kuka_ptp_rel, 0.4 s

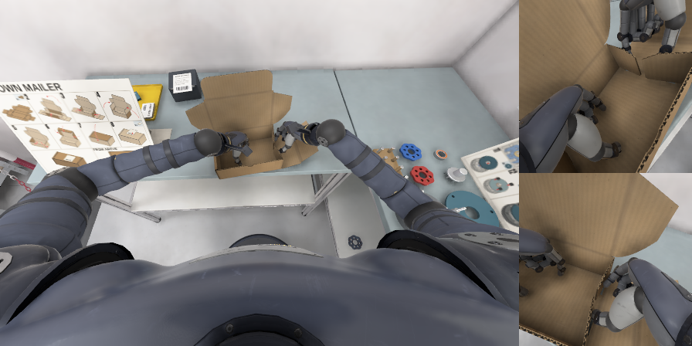R joints 21 36 -39 113 37 -59 48, 491 -88 900, -7 44 -89, 99 14 -1, 27, tips 15 18 124, 15 76 125, 6 43 74, -10 40 66, -21 39 59. L joints 47 37 -76 110 29 -60 58, 475 43 867, -6 -13 -99, -93 37 0, 39, tips 15 -9 124, 15 -84 125, 6 -43 74, -10 -40 66, -21 -39 60. Torso joints 760. Base. Head -2 64. Camera 108 -3 1451, 44 -2 -90, -4 -100 0

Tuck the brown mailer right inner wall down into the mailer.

R: PTP_REL {A1 1.64, A2 -3.20, A3 -2.56, A4 1.05, A5 -6.41, A6 -5.27, A7 2.26}
R: GRIP(27.1)
L: PTP_REL {A1 0.01, A2 -0.06, A3 -0.01, A4 -0.01, A5 -0.02, A6 -0.06, A7 0.02}
L: GRIP(23.3)
L: SET_thumb({thumb_x 0.3, thumb_y -3.7, thumb_z 0.0})
L: SET_index({index_x 1.0, index_y 2.7, index_z 0.1})
